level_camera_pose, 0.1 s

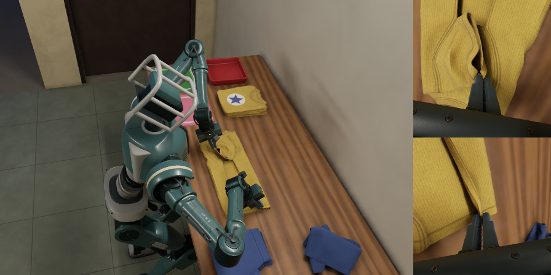R 285 1351 955, 56 81 15, 79 -58 20, 5. L 97 1344 1284, 27 96 7, -93 28 -25, 2. Base. Camera 1384, 3 71 70, 100 -5 0
R571838489556581515579442520005 L524836571527596507407528475002 B500500500

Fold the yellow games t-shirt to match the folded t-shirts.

R568838488554583514580444521007 L522837571522597506406523474000
